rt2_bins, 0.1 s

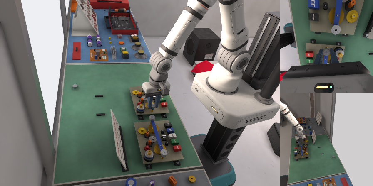R 458 24 67, 0 0 -100, 100 -1 0, 23. Base. Camera 852 659 730, -35 -69 -63, -92 37 10

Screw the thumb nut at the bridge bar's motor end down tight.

0 128 128 128 128 128 86 255 128 128 128
